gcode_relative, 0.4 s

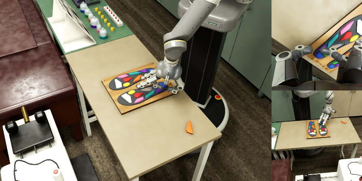R 468 14 60, 1 -9 -100, 26 -96 8, 22, tips 0 -24 157, 30 121 160, 0 21 159, -30 118 163. Base. Camera 1303 374 986, -59 -37 -72, -52 85 -1

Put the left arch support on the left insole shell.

G91 G1 X46.1 Y80.6 Z1.2 A0.6 B-0.4 C-0.1 S26.7
M100 (ring) 0.0 -0.9 1.4
